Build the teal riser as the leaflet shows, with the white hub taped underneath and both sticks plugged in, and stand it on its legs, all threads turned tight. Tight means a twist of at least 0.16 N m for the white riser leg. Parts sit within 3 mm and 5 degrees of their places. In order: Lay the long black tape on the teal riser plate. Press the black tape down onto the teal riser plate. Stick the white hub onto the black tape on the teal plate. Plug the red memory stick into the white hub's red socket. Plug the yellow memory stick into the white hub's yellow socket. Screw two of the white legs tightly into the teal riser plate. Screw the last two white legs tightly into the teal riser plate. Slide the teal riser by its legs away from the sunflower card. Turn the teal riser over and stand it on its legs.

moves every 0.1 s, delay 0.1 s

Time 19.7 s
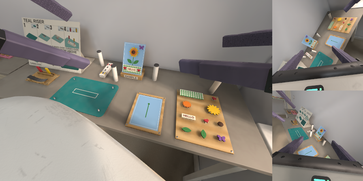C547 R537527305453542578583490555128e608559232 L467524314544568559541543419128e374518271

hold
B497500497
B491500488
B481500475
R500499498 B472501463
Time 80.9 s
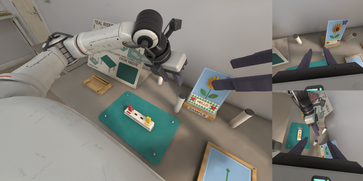C547 R562547307464575556571482569069e613551226 L539576338545585527579476443050e440544338

R547534502484493483500e506476498 L498500524484472500500
R548533502483493484500e505469500 L498501525485472500500
R547533501483492485500e503466502 L498501524485472500500
R548532501483491486500e499468507 L498501524486471501500
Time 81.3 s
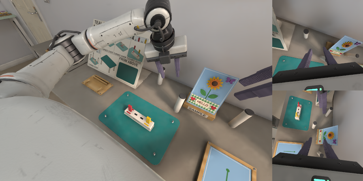C547 R583562308479593530557487581051e615539226 L538576349534591522594468489050e446543339

R548531501483491486500 L498501525487470502500
R547530501484492486500e489478519 L498501525488470503500e510497500
R542530502485493487500e487484520 L498501524489471503500e517493500
R528529501491495491500 L498500524491470503500
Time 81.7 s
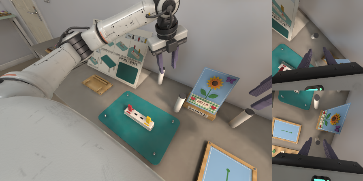C547 R602573308494600506546497589051e613530231 L537576359523596517590472532050e452541339

R511528501496498496500 L499500525492469504500
R503518501 L498501524493469504500
R500506501 L498500523494470504500
L498501521495474504500
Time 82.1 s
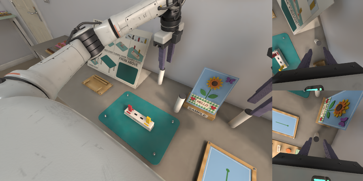C547 R607583308500600500543500590051e610532235 L536577371509599511562486577050e465536338

L499503517496478503500
L500512511497486501500
L500520505499494500500
L499515502
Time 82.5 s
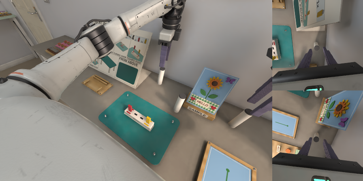C547 R607583309500600500543500590051e610532235 L536581375504600507543492590050e470535336

L499505500
L500500500
hold
hold
R499509497 L501510499
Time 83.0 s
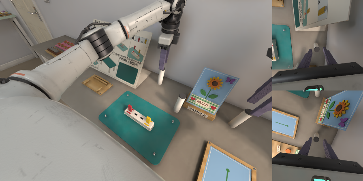C547 R607583309500600500543500590051e610532235 L536583376504600508543491590050e469537336

R498518494 L502521498
R500524495 L501525499500500501500
R500525499 L500524500
R500524500 L500522500
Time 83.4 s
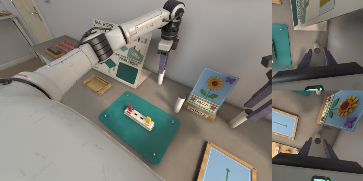C547 R607590307500600500543500590051e612536233 L536590375504600508543491590050e469541336

R500520500 L500519500
R500511499 L500511500
R500503500 L500503500
hold
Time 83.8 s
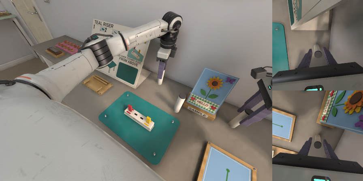C547 R606598307500600500543500590051e612540232 L536598375503600508543492590050e468545336

R500500500500500500474 L500500500500500500474
hold
hold
hold
hold
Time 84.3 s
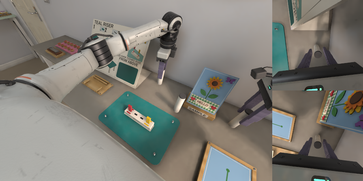C547 R607598307500600500543500590038e612540232 L536598375503600508543491590046e468545336

R500500500500500500495
hold
L500500499500500500495
hold
L500500500
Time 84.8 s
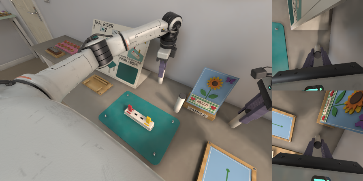C547 R607598307500600500543500590027e612540232 L536598375503600508543491590027e468545336

hold
R500497500 L500497500
R500485500 L500485500
R499472500500498500500 L498472499
R492470500500492500500 L487470492499499500500
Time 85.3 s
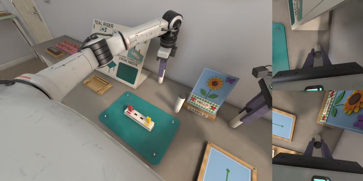C547 R607596307500600500543500590027e612538232 L536596375503600508543491590027e468543336

R484477501500485500500 L473477486
R476488502500477500500 L463488481498498501500e459494507
R471496502500472500500 L457497476497498501500e450492505
R469500501500470500500 L455500474496498501500e449496501
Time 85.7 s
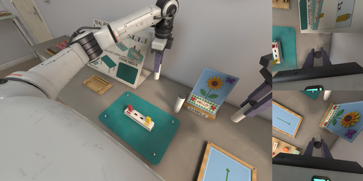C547 R598586307500600500517500599027e610534235 L524586368503600507541492591027e451539339

R469500501500469500500 L454501474496498502500e455500498
R469500501499468500500 L454501474497497502500
R469500501499468501500 L455501474497497502500
R468499501500469501500 L456502475496498501500
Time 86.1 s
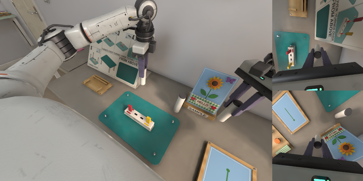C547 R585585308500600500468500595027e607534239 L504585357501600504538496593027e431539337

R468500501500469500500 L459504477497498501500
R468501502500469500500e491489510 L473513484
R469500502500469500500 L489520493498500501500
R469500502500469501500 L497515498
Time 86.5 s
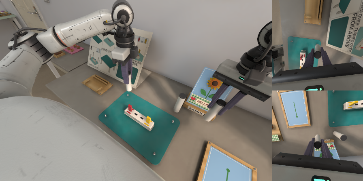C547 R570585308501600500428501569027e604531243 L490589349501600501536499593027e419541333

R469501501500469501500
R469500501500469500500
R468499501500468500500 L500500500
R469500502500469501500
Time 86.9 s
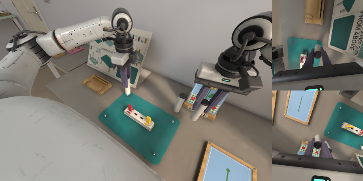C547 R558586309500600500406500533027e599531247 L489592348500600500536500593027e418541332

R471500502501470501500
R474501501501474500500
R478503501500479500500
R487512501500487500500
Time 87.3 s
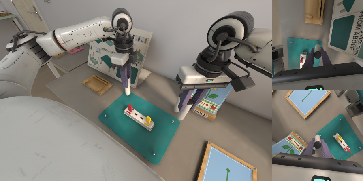C547 R544586309500600500401500484027e592531254 L489592348500600500536500593027e418541332

R495520500500494500500
R499515499
hold
R500500500
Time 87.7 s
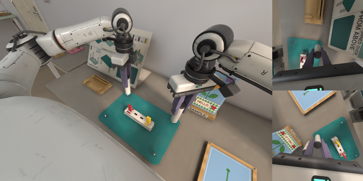C547 R541592309500600500403500475027e591534254 L489592348500600500536500593027e418541332

hold
hold
R500501501 L500502500
R500502501 L499504499
R501503501 L499505499
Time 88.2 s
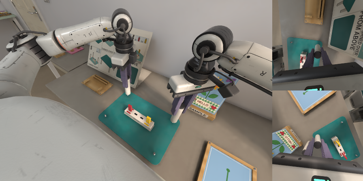C547 R541592310500600500403500476027e591534254 L489593348500600500536500593027e418541332

R501504500 L500505500
R500505500 L500505500
R500505500 L500505500
R500505500 L500505500
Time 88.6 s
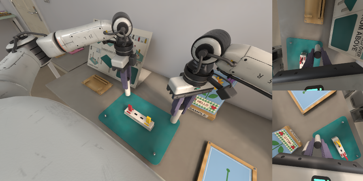C547 R541594310500600500403500476027e591535254 L489595348500600500536500593027e418542332

R500504500500503500500 L500504500500503500500
R501502500500522500500 L500502500500521500500
R500501500500541500500 L500501500501541500500
R500501501500549500500 L500501500501550500500
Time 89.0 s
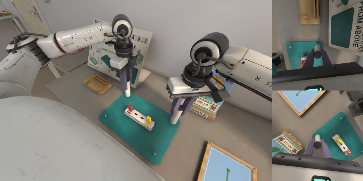C547 R542595310500600500400500508027e591536254 L489596348500600500563500577027e417542332

R500501501500550500500 L500501500500552500500
R500501500500551500500 L501501500500551500500e499497500
R500501501500551500500 L501501500500551500500
R500501501500551500500 L501501500500551500500
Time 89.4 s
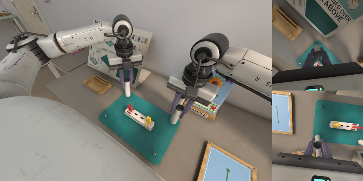C547 R542596310500600500428500569027e591536254 L489596348500600500598500519027e418542332

R500501501500551500500 L500502500500551500500
R500501501500551500500 L501502500500551500500
R500501501500551500500 L501502500500551500500
R500501501500551500500e499506500 L501502500500552500500
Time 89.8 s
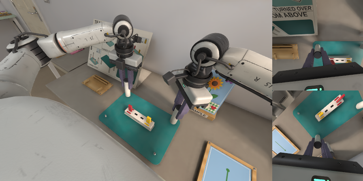C547 R542596310500600500507500600027e592537254 L490596349500600500577500437027e418542332

R500501501500551500500 L501502500500552500500
R500501501500551500500 L501502500500551500500
R500501501500551500500 L501502500500551500500
R500501501500550500500 L501502500500551500500
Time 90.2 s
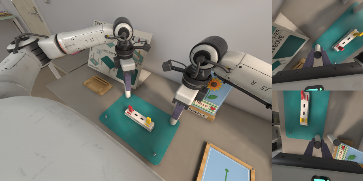C546 R542597310500600500569500573027e591540254 L490598349500600500519500402027e418543332

R500501501500550500500 L501502500500551500500
R500501501500551500500 L501502500500551500500
R500501501500551500500 L501502500500551500500
R500501501500551500500 L501502500500551500500
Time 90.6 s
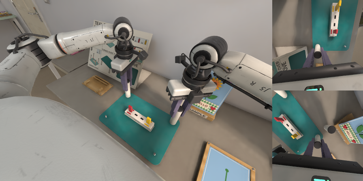C547 R542597310500600500600500494027e591541254 L490598348500600500437500423027e418543332

R500501501500551500500 L501502500500552500500
R500501500500551500500 L501502500500552500500
R500501500500551500500 L501502500500551500500
R500501500500551500500 L500502500500551500500
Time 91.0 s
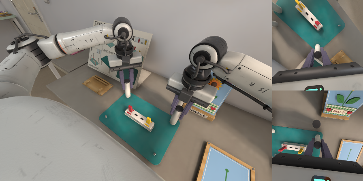C547 R542597310500600500567500425027e591542254 L490598348500600500400500490027e417543332

R500501500500551500500 L500502500500551500500
R500501500500551500500 L500502500500551500500
R500501500500550500500 L500502500500551500500
R500501500500550500500 L500502500500551500500
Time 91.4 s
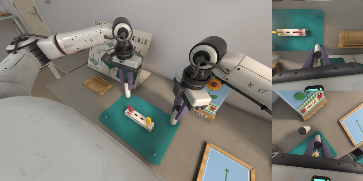C547 R541597310500600500495500400027e590543254 L489598348500600500423500563027e417543332

R500501500500547500500 L500502500500548500500e501497501
R500501500500530500500 L500502500500530500500
hold
hold
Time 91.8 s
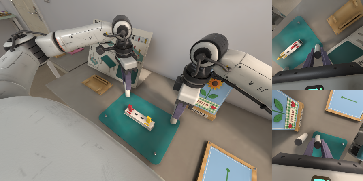C547 R541596310500600500451500413027e590543254 L489596348500600500459500591027e417541332

L501502500500500500500
L500500500
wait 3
R500501500500500500510 L500500500500500500510
R500501500500500500509 L500500500500500500509
hold
hold
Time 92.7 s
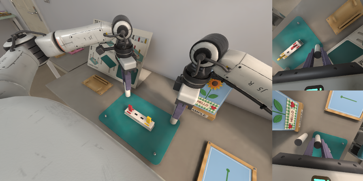C547 R541596310500600500451500413027e590543254 L489596348500600500460500591027e417541332

hold
hold
hold
hold
R500500500500477500500 L500501500500476500500
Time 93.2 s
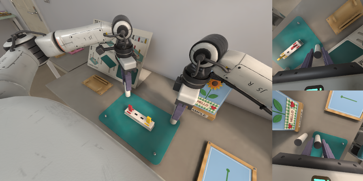C547 R541596310500600500451500413036e590544254 L489596348500600500459500591036e417541332

R500500500500454500500 L500502500500453500500
R500500500500446500500 L500501499500447500500
R500500500500446500500 L500500499500446500500
R500500500500446500500 L500500500500446500500
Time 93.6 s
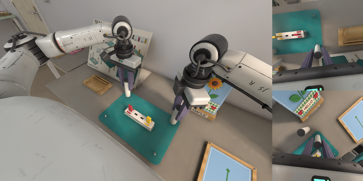C547 R541596310500600500515500401036e590542254 L489597348500600500412500547036e417541332

R500500500500446500500 L500500500500446500500
R501500500500446500500 L500500500500446500500
R501500500500446500500 L501500500500446500500e499499500
R500500500500446500500 L501500500500445500500
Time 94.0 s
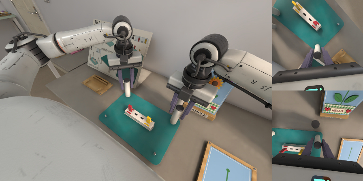C547 R542596310500600500588500453036e591540254 L489597348500600500410500457036e417542332

R500500500500446500500 L500500500500445500500
R500500500500446500500 L500501500500446499500
R500500500500445500500 L500501500500446499500
R500500500500445500500 L500500500500446500500
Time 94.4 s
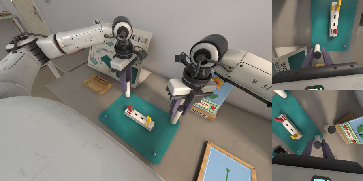C547 R541596309500600500597500524036e591539254 L489597348500600500462500408036e417542332

R500500500500446500500 L500499500500446500500e499498500
R500500500499446500500 L500500500500446500500
R500500500499446500500 L500500500500446500500
R500500500500446500500 L500500500500446500500
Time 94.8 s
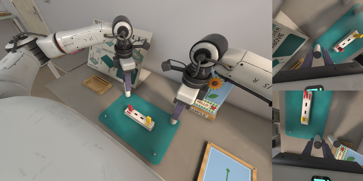C547 R541596310500600500547500588036e591537254 L489597348500600500542500409036e417542332

R501500500500446500500 L500500500500446500500
R501500500500446500500 L500500500500446500500
R500500500500446500500 L500500500500446500500e499498500
R500500500500446500500 L500500500500446500500
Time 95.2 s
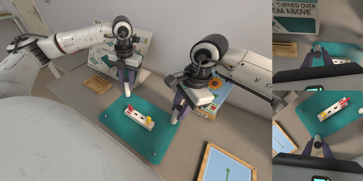C547 R542596309500600500467500594036e592536254 L489597348500600500595500470036e417543332

R500500500500446500500 L500500500500445500500
R500500500499446500500 L500500500500445500500
R500500500499450500500 L500500500500450500500
R500500500500469500500 L500500500500469500500
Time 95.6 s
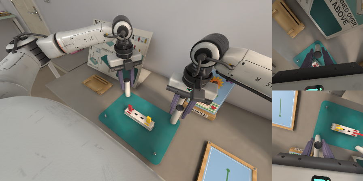C547 R542596309500600500408500540036e592535254 L489596348500600500586500550036e417542332

R500500500500489500500
hold
R500500500500500500488 L500500500500500500488
hold
hold
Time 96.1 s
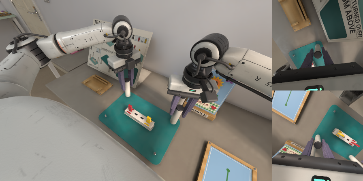C547 R542596309500600500402500522036e592535254 L489596348500600500576500565036e417543332

hold
hold
L499500500500500500495
hold
R500500500500500500495
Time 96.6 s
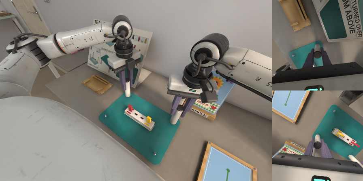C547 R542596310500600500402500522027e592535254 L489596348500600500576500565027e417543332

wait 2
R501501500500524500500 L499500500500523500500
R501501500500547500500e500504500 L499500500500547500500
R501501500500554500500 L500500500500554500500e499496500
R500501500500554500500 L500500500500554500500
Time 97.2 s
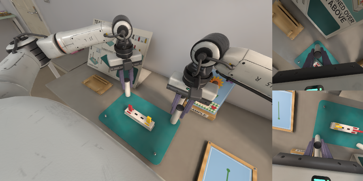C547 R542596310500600500429500570027e592536254 L489596348500600500599500516027e417542332

R500501500500554500500 L500501500500555500500
R500501500500554500500 L500501500500555500500
R500501500500555500500 L500501500500554500500
R500501500500555500500e500504500 L500501500500554500500
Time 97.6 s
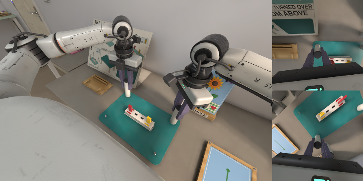C547 R542596310500600500505500600027e592537254 L489597348500600500578500437027e417542332

R500501500500554500500 L500501500500554500500e500499500
R500501500500554500500e499506500 L500501500500554500500
R500501500500554500500 L500501500500555500500
R500501500500554500500 L501501500500555500500
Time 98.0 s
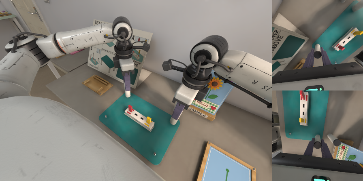C547 R542597310500600500577500564027e591540254 L489598348500600500506500400027e417542332

R501501500500554500500 L501501500500554500500
R501501500500554500500 L501501499500554500500
R500501500500555500500 L500501499500554500500
R500501500500555500500 L500501499500555500500
